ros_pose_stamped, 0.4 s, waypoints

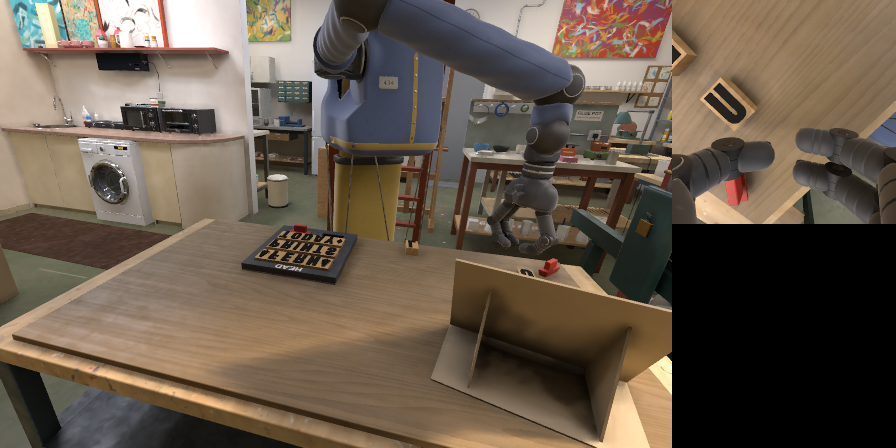R 742 75 946, -2 -1 -100, -98 -20 2, 16, tips 0 -19 158, 15 19 160, -15 19 160. Base. Camera 1318 -522 1266, -90 23 -36, 24 97 3
pose: {position: {x: 0.7420, y: 0.0748, z: 0.9460}, orientation: {x: 0.773, y: -0.634, z: -0.004, w: 0.007}}
gripper: {position: 0.0155}
thumb: {thumb_x: 0.0000, thumb_y: -0.0195, thumb_z: 0.1583}
index: {index_x: 0.0152, index_y: 0.0185, index_z: 0.1600}
middle: {middle_x: -0.0152, middle_y: 0.0186, middle_z: 0.1598}
base: {forward: 0.0000, left: 0.0000, turn_left: 0.000}

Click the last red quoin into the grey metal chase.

pose: {position: {x: 0.7792, y: 0.1414, z: 0.9399}, orientation: {x: 0.803, y: -0.595, z: 0.000, w: 0.003}}
gripper: {position: 0.0158}
thumb: {thumb_x: 0.0000, thumb_y: -0.0188, thumb_z: 0.1584}
index: {index_x: 0.0152, index_y: 0.0187, index_z: 0.1599}
middle: {middle_x: -0.0152, middle_y: 0.0187, middle_z: 0.1598}
